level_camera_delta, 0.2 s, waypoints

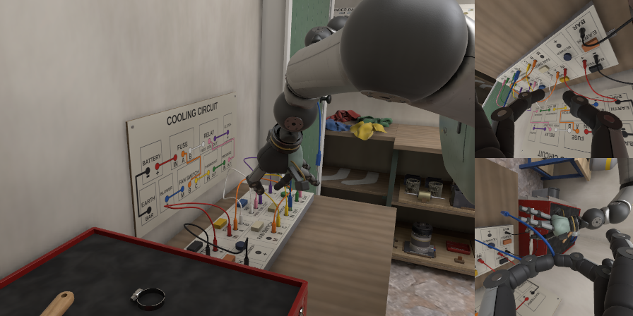R 172 117 919, -24 51 -83, -4 -85 -52, 0, tips 0 -9 128, 23 78 145, 0 6 131, -23 78 145. L 74 308 785, -12 83 54, -93 9 -35, 24, tips 0 22 144, 23 -103 129, 0 -20 146, -23 -102 129. Base. Camera 544, 0 29 96, 100 -1 0

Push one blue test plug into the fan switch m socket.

R473485495491512497501t500507496i500500500m500488492r500500500 L500501501500500500501t500500500i500500500m500500500 B500500500
